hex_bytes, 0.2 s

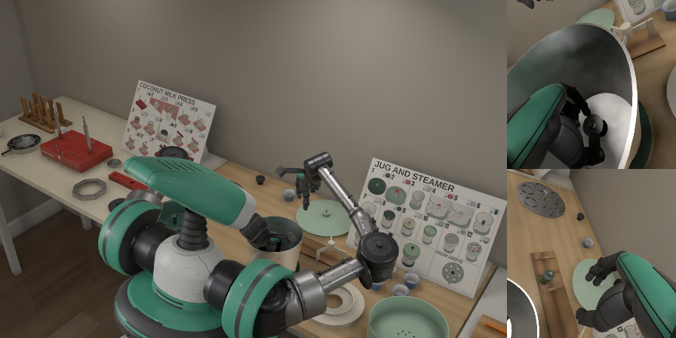R 138 1038 1442, 0 100 0, -11 0 99, 44, tips 15 17 125, 24 76 126, 6 77 125, -10 40 66, -21 39 60. L 41 1181 1317, 3 100 -7, -35 -6 -93, 17, tips 16 -24 107, 17 -67 108, 6 -45 62, -10 -43 56, -22 -42 51. Base. Camera 1234, -1 54 84, 100 2 0

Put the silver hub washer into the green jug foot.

8008008008008008008B38008008008008008008008008008008008008008008007FC7FF8407BD7FE7FDFBD800800800800800800800800800800800800800800800800800800
